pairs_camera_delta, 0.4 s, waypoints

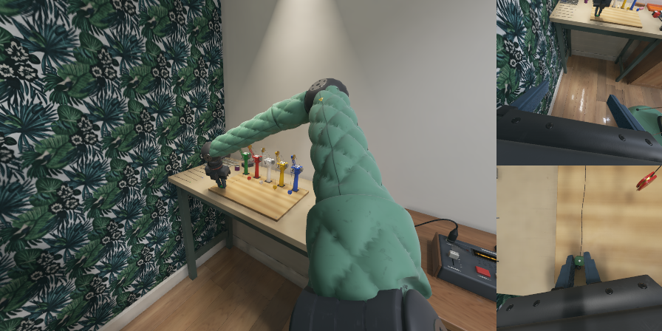R -131 98 1008, 14 76 64, 91 15 -38, 18. L -618 122 440, 42 38 83, 77 33 -54, 110. Camera 476, 1 -93 -37

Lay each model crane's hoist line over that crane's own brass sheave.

R: position x=+2 y=-36 z=-19 grip=-17 | L: position x=+0 y=+0 z=+0 rotation rx=+0.0 ry=+0.0 rz=+0.0
